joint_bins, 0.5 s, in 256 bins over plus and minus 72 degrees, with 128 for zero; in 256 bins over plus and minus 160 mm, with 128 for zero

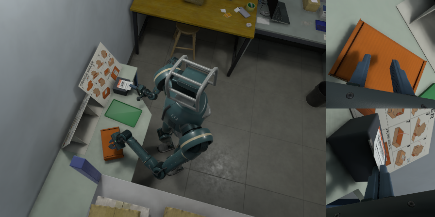R joints -43 40 -16 107 -69 -77 32, 234 -480 81, 61 -77 -16, 14 -9 99, 0. L joints 41 9 -65 90 16 -79 77, 499 -40 128, 51 -15 -85, 12 -96 24, 36. Torso joints 499. Base. Camera 408 484 1671, -20 -39 -90, -94 34 5

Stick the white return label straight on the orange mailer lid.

128 128 128 128 128 128 128 0 145 142 113 123 152 161 59 84 127 128 128 128
